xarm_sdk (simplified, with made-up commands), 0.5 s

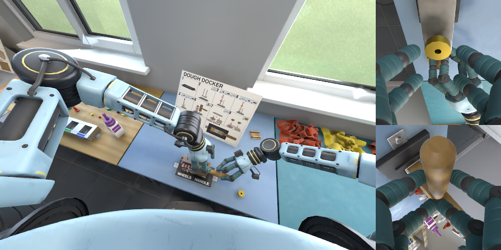R 291 -136 100, -29 77 -57, -74 20 64, 20, tips 19 -18 130, 19 18 131, -19 4 131, -19 -8 131. L 301 -57 194, -9 -33 -94, 96 -29 1, 36, tips 18 26 131, 19 -26 131, -19 -26 131, -19 26 131. Base. Camera 125 3 698, 56 4 -83, 6 -100 0
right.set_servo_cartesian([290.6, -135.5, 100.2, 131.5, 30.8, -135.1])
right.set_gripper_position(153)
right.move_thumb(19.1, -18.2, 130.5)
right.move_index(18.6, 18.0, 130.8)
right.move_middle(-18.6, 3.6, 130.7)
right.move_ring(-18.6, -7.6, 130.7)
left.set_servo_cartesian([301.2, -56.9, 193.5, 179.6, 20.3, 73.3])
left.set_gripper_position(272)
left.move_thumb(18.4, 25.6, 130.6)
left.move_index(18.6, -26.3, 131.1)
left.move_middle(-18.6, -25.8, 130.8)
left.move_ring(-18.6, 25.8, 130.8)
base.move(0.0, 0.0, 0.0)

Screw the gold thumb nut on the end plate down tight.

right.set_servo_cartesian([290.7, -135.5, 100.3, 131.5, 30.9, -135.1])
right.set_gripper_position(38)
right.move_thumb(19.0, -10.0, 127.8)
right.move_index(18.6, 4.9, 126.3)
right.move_middle(-18.6, -9.2, 124.4)
right.move_ring(-18.6, 4.8, 125.1)
left.set_servo_cartesian([314.9, -54.4, 187.2, 180.1, 21.0, 133.7])
left.set_gripper_position(184)
left.move_thumb(18.4, 19.8, 130.6)
left.move_index(18.6, -19.3, 131.1)
left.move_middle(-18.6, -19.8, 130.8)
left.move_ring(-18.6, 20.3, 130.8)
